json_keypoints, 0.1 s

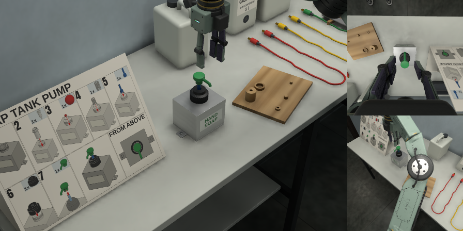R 673 390 255, 0 0 -100, 1 100 0, 45. Camera -77 1159 1001, 57 -49 -66, -66 -75 -2
{"arm": {"points": [673.2, 390.0, 375.0, 672.6, 357.5, 255.0, 673.1, 423.0, 255.1]}}

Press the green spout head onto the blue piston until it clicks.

{"arm": {"points": [644.1, 389.6, 379.3, 643.1, 356.8, 259.3, 643.7, 422.3, 259.3]}}
